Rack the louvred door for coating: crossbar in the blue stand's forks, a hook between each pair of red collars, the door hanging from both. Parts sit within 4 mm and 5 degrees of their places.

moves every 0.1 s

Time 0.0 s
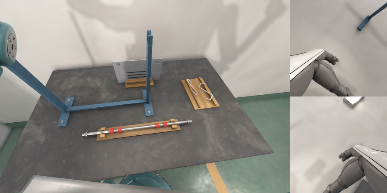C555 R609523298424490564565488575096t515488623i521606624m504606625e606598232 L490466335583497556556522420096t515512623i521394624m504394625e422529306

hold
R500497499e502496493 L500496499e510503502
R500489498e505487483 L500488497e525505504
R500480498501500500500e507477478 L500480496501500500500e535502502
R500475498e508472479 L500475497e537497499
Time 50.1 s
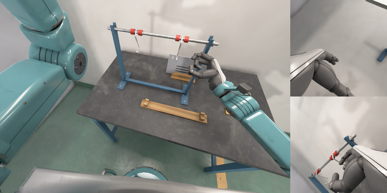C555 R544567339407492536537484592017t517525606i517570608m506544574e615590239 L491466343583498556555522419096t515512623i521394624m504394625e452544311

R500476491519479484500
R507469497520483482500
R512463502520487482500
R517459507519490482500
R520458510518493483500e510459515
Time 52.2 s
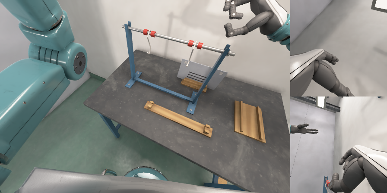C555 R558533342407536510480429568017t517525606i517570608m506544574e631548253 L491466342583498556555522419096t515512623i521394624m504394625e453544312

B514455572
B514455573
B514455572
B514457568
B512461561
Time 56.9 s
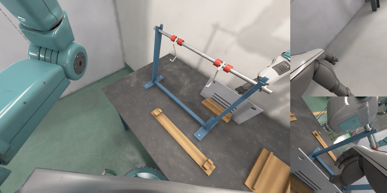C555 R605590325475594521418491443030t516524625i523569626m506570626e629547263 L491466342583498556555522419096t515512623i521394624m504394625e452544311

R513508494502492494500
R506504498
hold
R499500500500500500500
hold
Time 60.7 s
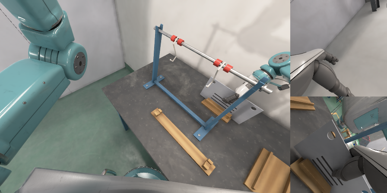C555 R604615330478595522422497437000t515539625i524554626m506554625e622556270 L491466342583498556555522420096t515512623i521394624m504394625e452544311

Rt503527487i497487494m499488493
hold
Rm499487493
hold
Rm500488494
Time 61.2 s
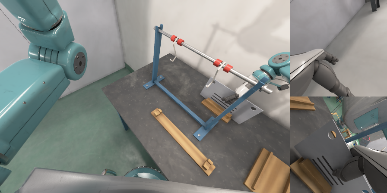C555 R604616330478595522422497437000t515541624i524553625m503553624e622556270 L491466342583498556555522420096t515512623i521394624m504394625e452544311

hold
hold
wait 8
R501499499m498498498
Rm498497497
Rm498496496
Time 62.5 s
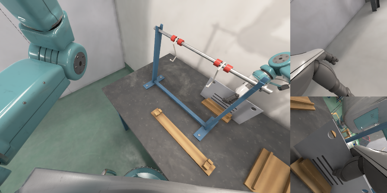C555 R604616330478595522422497437000t516542623i524554625m506555625e622556270 L491466342583498556555522419096t515512623i521394624m504394625e452544311

Rt503523489i496486494m499493495
Rm499490494
Rm500489495
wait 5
R499498501
hold
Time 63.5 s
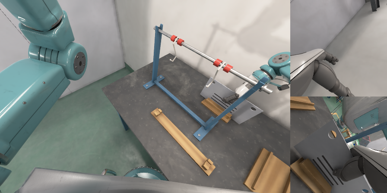C555 R604616330478595522422497437000t515542623i522554625m504555624e622556270 L491466342583498556555522419096t515512623i521394624m504394625e452544311

hold
hold
R499490499
R499482499
R499475499
R499469499501500501500
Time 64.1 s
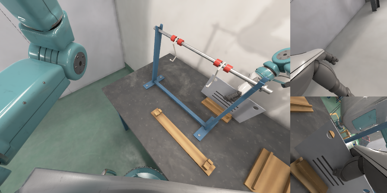C555 R604611329478595522422497437000t515542623i522554625m504554624e623554269 L491466342583498556555522419096t515512623i521394624m504394625e452544311

R497464502504502504500
R494461505508504507500
R493461507511505509500
R492462508513506510500
R492464508513506510500
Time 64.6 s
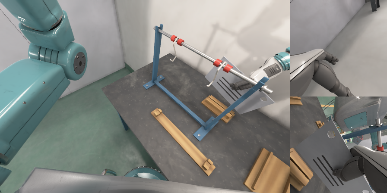C555 R600591333469587538418497442000t515542623i522554625m505554624e629550263 L491466342583498556555522419096t515512623i521394624m504394625e452544311

R491465508513506510500
R491465508514506511500e509494484
R492466508514506511500e508495484
R492467509514506511500e507496485
R491468509514507511500
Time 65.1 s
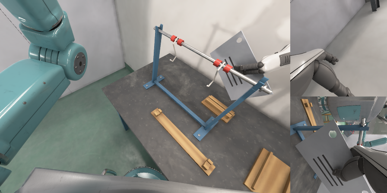C555 R595573339460568561413494451000t516542623i522554625m505554624e633547255 L491466342583498556555522419096t515512623i521394624m504394625e452544311

R490467509514507511500
R490467508514507512500
R489467507513507512500
R487467507512507512500
R486467506511508513500
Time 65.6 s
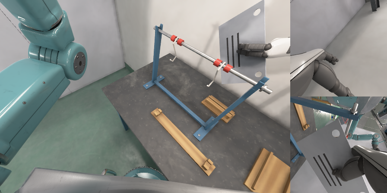C555 R589555344458542580409485460000t517542623i522554625m505554624e635547248 L491466342583498556555522419096t515512623i521394624m504394625e452544311

R484467506510508513500
R483467505509508513500
R481467504508508514500
R480468503507509515500
R479468503506509515500
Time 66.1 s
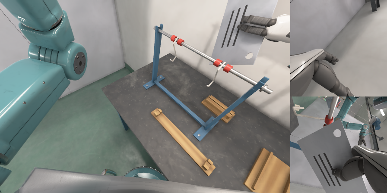C555 R581539347463521590410469470000t518542623i522554625m505553624e636548245 L491466342583498556555522419096t515512623i521394624m504394625e452544311

R478468502505509515500
R477468501505509515500
R477469500504509516500
R476470500503509516500
R475471499502508516500
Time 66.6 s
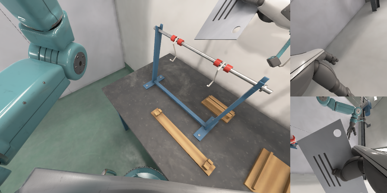C555 R569522349475505597418446482000t518542623i522554625m505553624e634552248 L491466342583498556555522419096t515512623i521394624m504394625e452544311

R474470499501508516500
R475471498500508516500
R476474497500507515500
R481480497500505512500
R487485498500504508500
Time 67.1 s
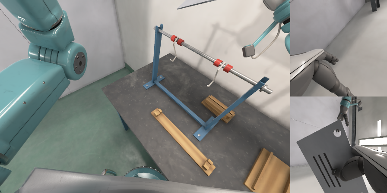C555 R556508348489500599435424493000t518542623i522554625m505553624e629555260 L491466342583498556555522420096t515512623i521394624m504394625e452544311

R493491499500502505500
hold
hold
hold
hold
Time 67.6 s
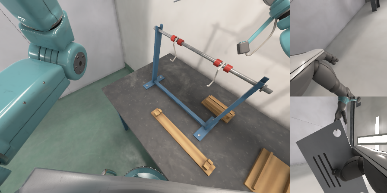C555 R554506348491500600439421495000t518541624i522554625m505553624e627555263 L491466342583498556555522419096t515512623i521394624m504394625e452544311

hold
R500499499
hold
R500499499
hold
hold
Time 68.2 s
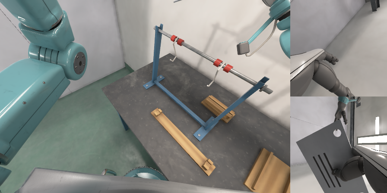C555 R554506348491500600439421495000t518541624i522554625m505553624e627555262 L491466342583498556555522419096t515512623i521394624m504394625e452544311

B500501499
B499506495
B497515488
B495526479
B494536470
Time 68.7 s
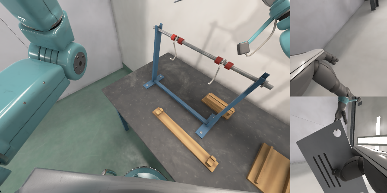C555 R554506348491500600439421495000t518541624i522554625m505553624e627555262 L491466342583498556555522420096t515512623i521394624m504394625e452544310

B493545463
B492553457
B491558452
B491562449
R499499500501501500500 B491564447
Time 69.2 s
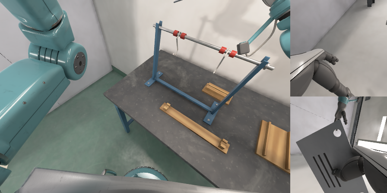C555 R554506348491500600438421495000t518541624i522554625m505553624e630555266 L491466342583498556555522420096t515512623i521394624m504394625e454544310

B490564447
B491561449
B491558452
B492553456
R501498500 B493546461
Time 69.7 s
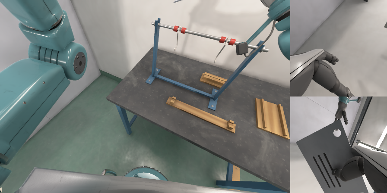C555 R554506348492500600438421495000t518541624i522554625m505553624e629556265 L491466342583498556555522420096t515512623i521394624m504394625e454544310

B494538468
B495528477
B497517486
B499507494
hold
